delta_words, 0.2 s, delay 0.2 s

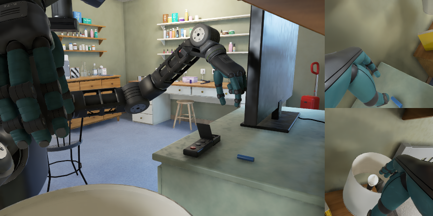R -118 63 280, 25 97 6, 25 0 -97, 96, tips 15 -12 123, 21 106 124, 4 106 125, -13 107 122. L 194 125 701, 13 99 -1, -45 7 89, 26, tips 15 -18 124, 15 -74 125, 7 -43 74, -10 -40 66. Camera 308, 0 20 98, 100 1 0

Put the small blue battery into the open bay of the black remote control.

R right 0 L right 19 down 20 away 14 tipaway 3 cw 17 tipright 7 open 4t499502500i499497500m500499501r500500501
